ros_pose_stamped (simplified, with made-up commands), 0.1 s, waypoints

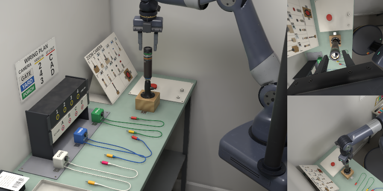R 563 180 269, 0 1 -100, -68 -73 -1, 47. Camera -671 1115 912, 70 -52 -49, -60 -80 0
pose: {position: {x: 0.5631, y: 0.1798, z: 0.2686}, orientation: {x: -0.930, y: 0.368, z: -0.001, w: 0.004}}
gripper: {position: 0.0467}

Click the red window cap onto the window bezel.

pose: {position: {x: 0.5640, y: 0.1771, z: 0.2911}, orientation: {x: -0.913, y: 0.409, z: -0.002, w: 0.010}}
gripper: {position: 0.0557}
